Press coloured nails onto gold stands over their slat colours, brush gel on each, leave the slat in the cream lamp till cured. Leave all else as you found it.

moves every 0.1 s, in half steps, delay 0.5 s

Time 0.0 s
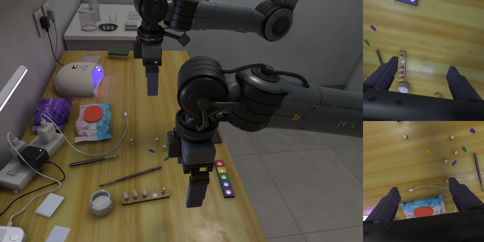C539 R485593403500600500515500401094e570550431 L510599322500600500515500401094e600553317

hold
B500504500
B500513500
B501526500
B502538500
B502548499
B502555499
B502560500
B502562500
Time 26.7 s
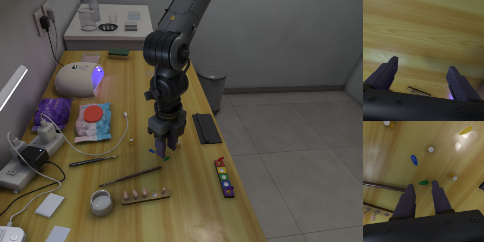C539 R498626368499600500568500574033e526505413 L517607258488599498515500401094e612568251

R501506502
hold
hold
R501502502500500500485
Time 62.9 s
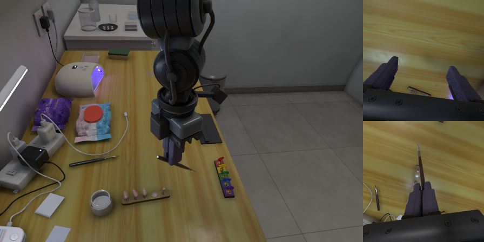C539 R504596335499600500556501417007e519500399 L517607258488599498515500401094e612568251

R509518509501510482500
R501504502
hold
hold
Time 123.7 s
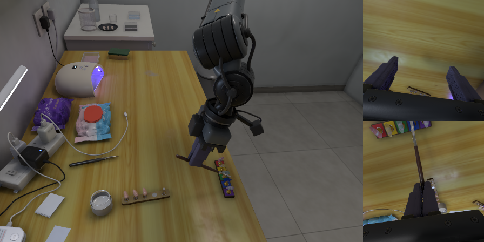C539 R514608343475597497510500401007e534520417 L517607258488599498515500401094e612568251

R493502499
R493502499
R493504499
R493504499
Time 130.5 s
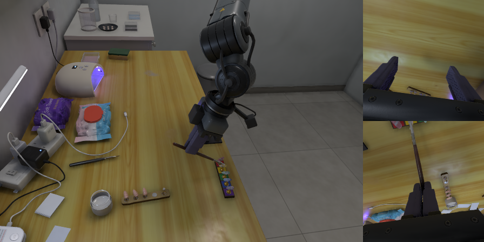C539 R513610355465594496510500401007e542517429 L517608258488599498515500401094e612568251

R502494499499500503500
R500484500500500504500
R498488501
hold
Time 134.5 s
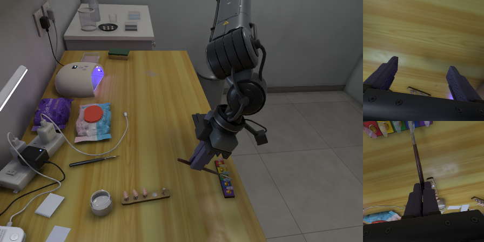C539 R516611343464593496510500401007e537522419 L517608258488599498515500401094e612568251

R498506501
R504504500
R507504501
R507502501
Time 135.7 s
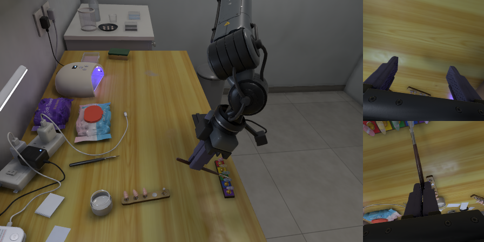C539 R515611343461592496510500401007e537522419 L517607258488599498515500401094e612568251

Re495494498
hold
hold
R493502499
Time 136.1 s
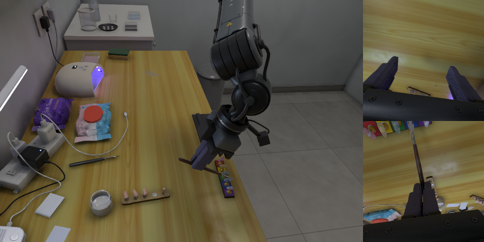C539 R516610343460592496511500401007e538522420 L517608258488599498515500401094e612568251

R486504498
R488506499
R496506500
R497504499
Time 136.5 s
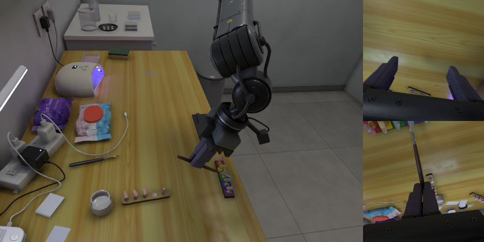C539 R515609343459591496510500401007e537521419 L517607258488599498515500401094e612568251

R493502499
R491502500500500500509
R491502500
R493504499
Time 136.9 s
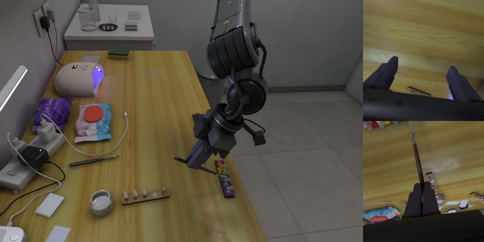C539 R513610343459591496510500401007e537521419 L517607258488599498515500401094e612568251

R493504499
R493504499
R493502499499500503500
R502492499500500504500
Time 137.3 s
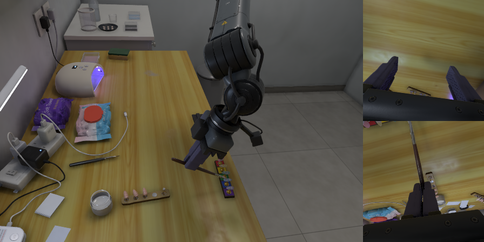C539 R512611343460591496510500401007e536521419 L517607258488599498515500401094e612568251

R512482501500500504500
R526480504499500498500
R539486509500500489500e500494500
R558500513502500484500
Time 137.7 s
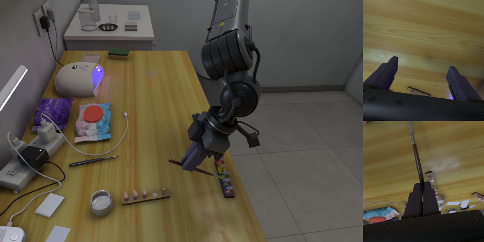C539 R510611342460591496511500401007e536521419 L517607258488599498515500401094e612568251

R573512516503500481500
R576516514503500483500
R569512513502500486500
R541506508
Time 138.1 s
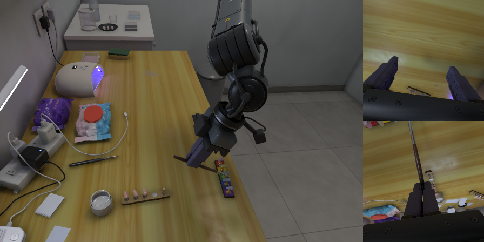C539 R514608343460591495511499401007e537521420 L517607258488599498515500401094e612568251

R512502503
hold
hold
hold
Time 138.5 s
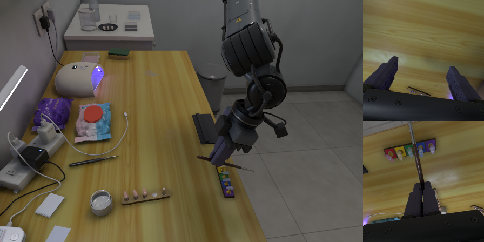C539 R528610346470595497511500401007e539523420 L517608258488599498515500401094e612568251

hold
R472498495500500504500e491492495
R442496488499500512500e489488494
R433492486498500516500e492492497
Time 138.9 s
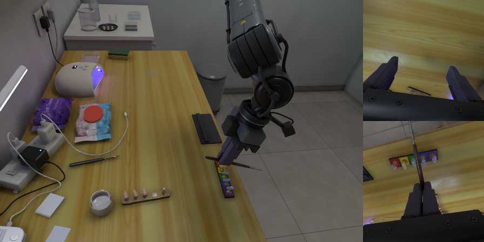C539 R533610347473596497511500401007e540524421 L517607258488599498515500401094e612568251

R437490486497500519500e496492500
R440492489497500519500e496490502
R445496489498500514500
R464502494
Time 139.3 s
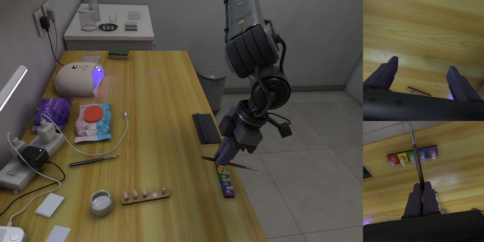C539 R529610346471596497511500401007e539523420 L517608258488599498515500401094e612568251

R490508498
R502510499
R504508500
R504504500
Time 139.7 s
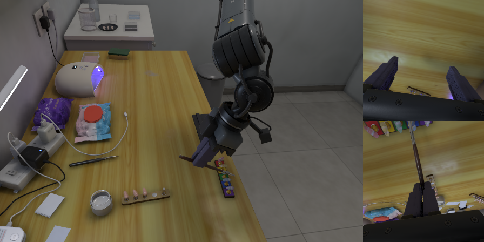C539 R515609343459591496511500401007e537521420 L517607258488599498515500401094e612568251

R505502502
R507502501
R507502501
R506502499
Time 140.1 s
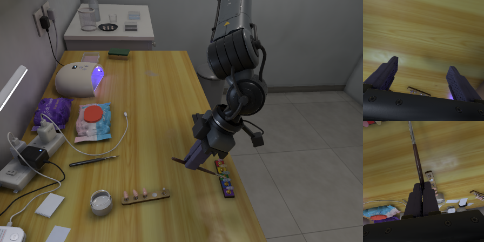C539 R512610343457590495511500401007e537521420 L517608258488599498515500401094e612568251

R506502499
R506502499
R504500500501502502500
R500492500500502504500
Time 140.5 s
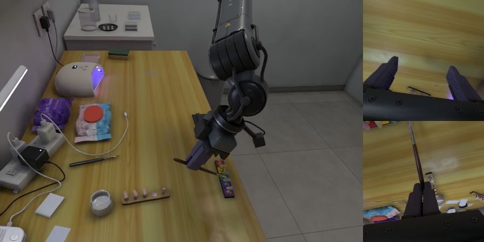C539 R514611343457590495511500401007e537522420 L517608258488599498515500401094e612568251

R500486500
R515484504501500497500
R534486507501500488500e497500499
R548500509501500482500e500502496
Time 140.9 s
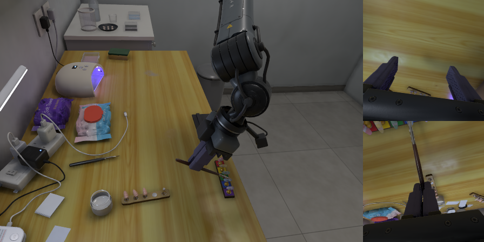C539 R515611343457590495511500401007e538522420 L517608258488599498515500401094e612568251

R556512512503500481500e503508497
R563516514503500483500e505512498
R560514513502500486500e507510501
R536508508500500491500
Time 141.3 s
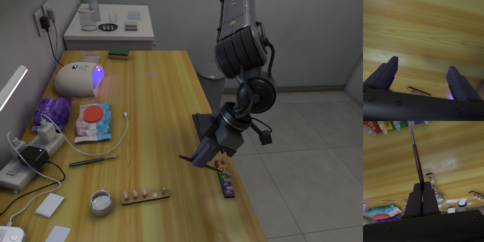C539 R516609343457590496510500401007e538522421 L517607258488599498515500401094e612568251

hold
R500500500
hold
R497500499500496500500
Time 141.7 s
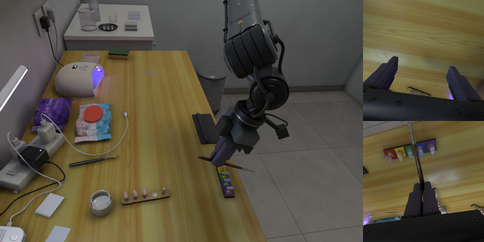C539 R530610346470595497510500401007e539524420 L517608258488599498515500401094e612568251

R486500504501480497500
R473500508500464496500
R465498511500450496500
R465498511502440495500
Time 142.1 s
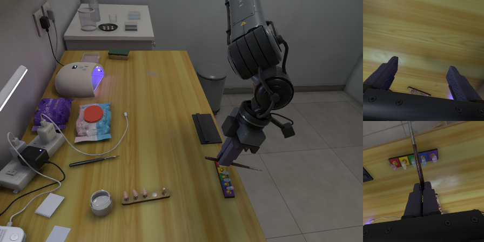C539 R533611347472596497510500401007e540524421 L517607258488599498515500401094e612568251

R465500511502438495500
R465500509502438495500e495468513
R465498509505436496500
R463498510505436496500
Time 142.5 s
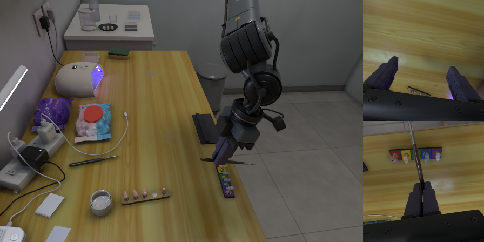C539 R529611348476597493529500404007e541521424 L517607258488599498515500401094e612568251

R465500509505438496500
R465500509505438498500
R464498507506438499500
R463498506506438499500e471482474
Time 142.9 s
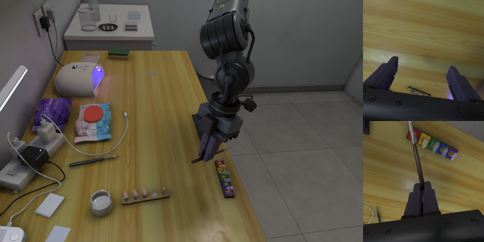C539 R521611350485598485570500429007e541514430 L517607258488599498515500401094e612568251

R461500506508438499500
R461500506506438499500
R463500506507438501500
R463498506508436503500
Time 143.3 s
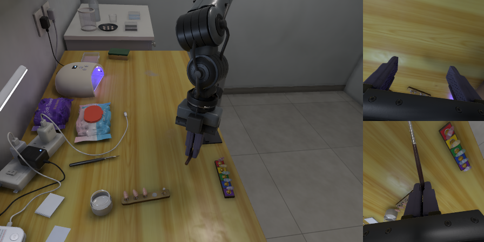C539 R513611352495599484595500470007e538511428 L517608258488599498515500401094e612568251

R464500503505436502500
R463502501505438502500e475484463
R465508505506438504500e477486464
R466512502505438506500e480488465
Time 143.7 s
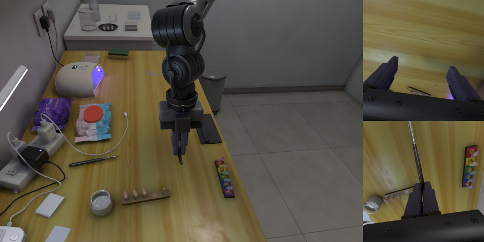C539 R505611354502599488598500518007e532507421 L517607258488599498515500401094e612568251

R471516500504438505500
R473520499504438505500
R476524500502438505500
R479526498501438506500
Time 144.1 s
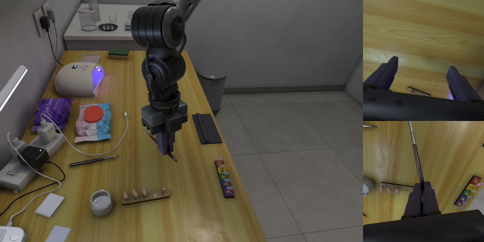C539 R497611354505600495578500562007e526504413 L517607258488599498515500401094e612568251

R484526498500438504500
R485528496501438502500
R485528496500438500500
R485528496498438501500
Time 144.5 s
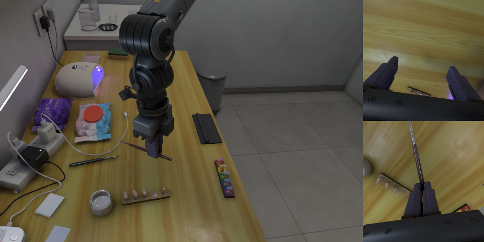C539 R490615354502600500541499591007e522503406 L517608258488599498515500401094e612568251

R487528499497448508500
R487526501497462512500e507514510
R494528501498478510500
R497528499
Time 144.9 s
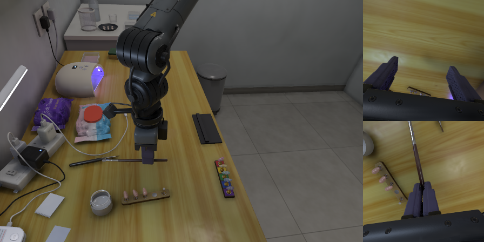C539 R486621354500600500494500600007e520503400 L517608258488599498515500401094e612568251

R499522498
R500516500
R500510500
R500506500
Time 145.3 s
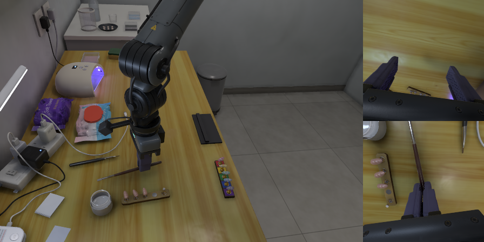C539 R484628354495600498459500591007e520506397 L517608258488599498515500401094e612568251

hold
hold
R501500502500500500525
hold
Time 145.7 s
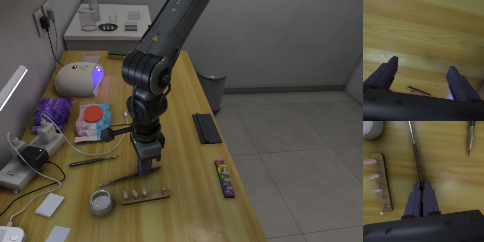C539 R483632353494600498458499591007e520509396 L517607258488599498515500401094e612569251

hold
hold
hold
hold
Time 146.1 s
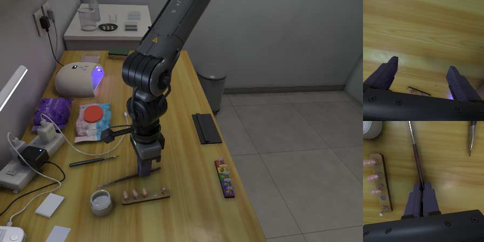C539 R483633353494600498458499591007e521510396 L517607258488599498515500401094e612569251

hold
R500496500
R500490500498500501500
R500486500491498515500
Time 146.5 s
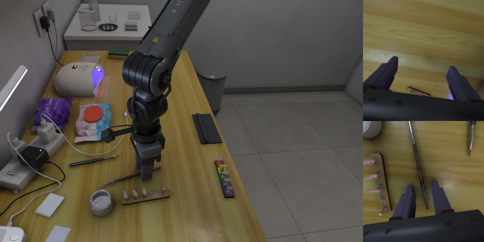C539 R483633354494600498458499591032e521510396 L517607258488599498515500401094e612569251

R500484500486498533500
R503484503480500544500
R504482498474500551500e552514597
R504482498473500553500e562530591
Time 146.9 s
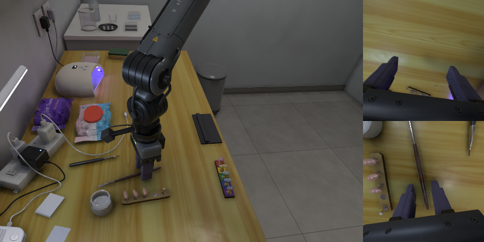C539 R483632353494600498458500591032e521510396 L517607258488599498515500401094e612569251

R503482503475500553500e565540572
R502482504479500547500e553540546
R499482503483502536500e537536525
R498490501490500522500e523524512
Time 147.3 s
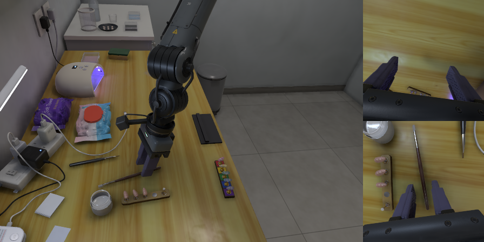C539 R483628353468594485457500590032e525508409 L517607258488599498515500401094e612569251

hold
R498498501499500503500
R500500500
R500504500500500500488
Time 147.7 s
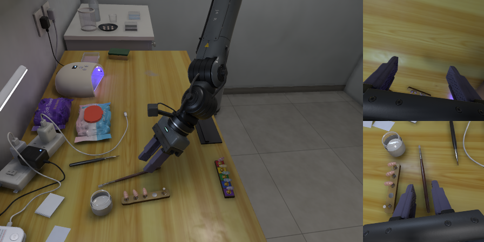C539 R484624354438573471458500591032e537515424 L517608259488599498515500401094e612568251

R497518497
R492532497500502500500
R494532496
R499522498
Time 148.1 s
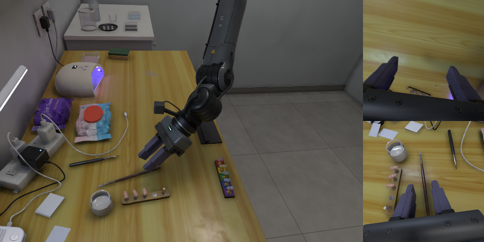C539 R484623354434568470458500591032e540518426 L517607258488599498515500401094e612568251

R501514502
R500508500
R499504498
R500502500
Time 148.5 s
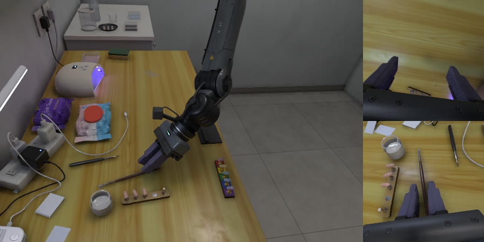C539 R483627354434569470459500591020e540520424 L517608258488599498515500401094e612568251

hold
hold
R500502500500500500480
hold
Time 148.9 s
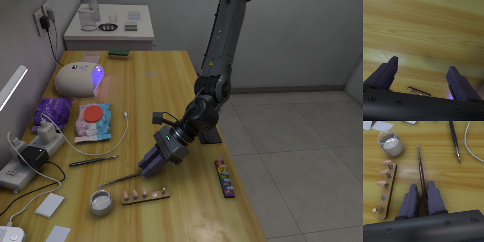C539 R483631353433568470459500591020e540523422 L517608258488599498515500401094e612568251

hold
hold
hold
hold
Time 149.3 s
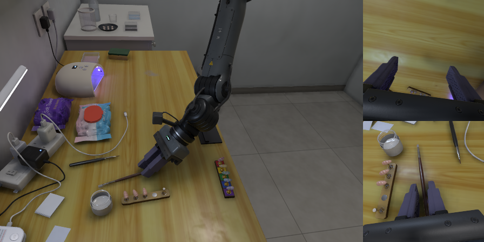C539 R483631353433568470459500591020e540523422 L517608258488599498515500401094e612568251

hold
hold
R500498500
R500490500
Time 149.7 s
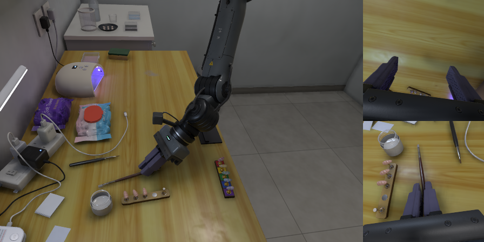C539 R483631353433568470459500591009e540523422 L517608258488599498515500401094e612568251

R499476494503506492500
R501462482507518477500
R501452473510526467500
R499450468511528466500
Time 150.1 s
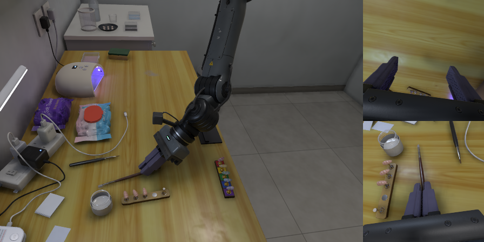C539 R483631353433568470459500591006e540523422 L517608258488599498515500401094e612568251

R496454467509530465500e461486456
R493456466507534466500e448482433
R486450464505538463500e442476414
R477442458502548455500e440472395
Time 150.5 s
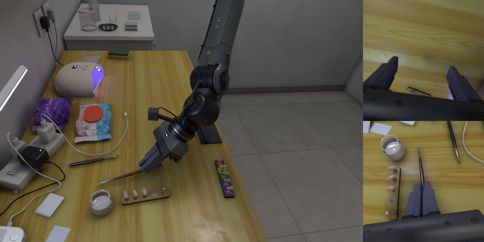C539 R483626352437574476465501594006e538519423 L517608259488599498515500401094e612568251

R467438456499556448500e446470384
R462438458493558446500e457468388
R465446461490558454500e469464400
R476464460493558475500e483478422
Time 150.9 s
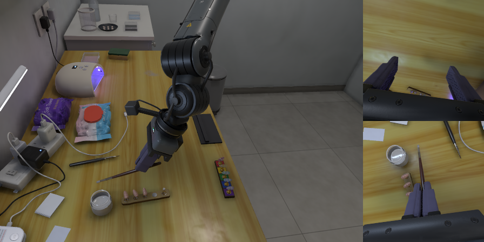C539 R482615343457590494490501600006e531515415 L517607258488599498515500401094e612568251

R485478456497558493500e493492444
R489488457500558500500e494492452
R484490459501558502500e495490450
R478492461500556500500
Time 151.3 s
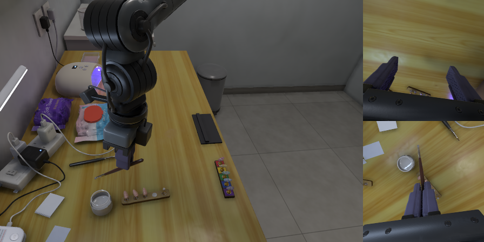C539 R475602334493600501532501595006e520509392 L516608258488599498515500401094e612568251

R479496463500556500500
R478500466500556500500
R478500470501554502500
R482500475501546502500
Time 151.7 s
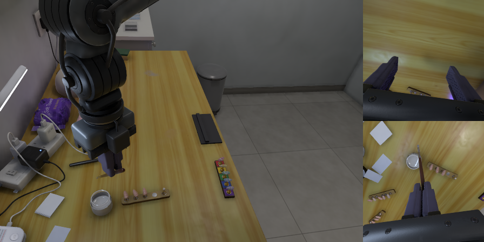C539 R471597325500600500570500571006e517505378 L517608258488599498515500401094e612568251

R487500482500532500500
R493500490500516500500
hold
hold
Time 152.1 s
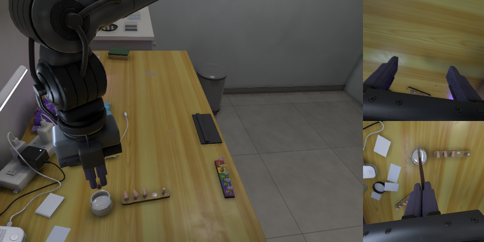C539 R467596317501600500594499535006e517505365 L517608258488599498515500401094e612568251

hold
hold
R500492500472500495506
R498486501448500492500
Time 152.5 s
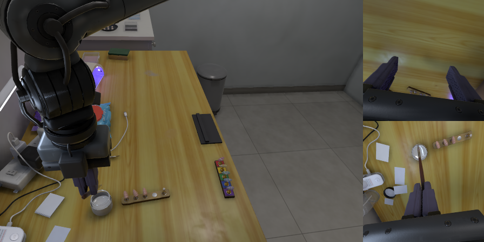C539 R464596314500600500599500515006e519505355 L517607258488599498515500401094e612568251

R495500513463500497500
R499526507
R502538499497500499500
R499538507500500500506
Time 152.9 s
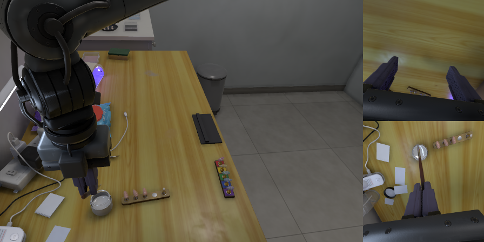C539 R465596313501600497599500516006e519505355 L517607258488599498515500401094e612568251

R497530517500500500500
R498522514
R500512504
R500500500
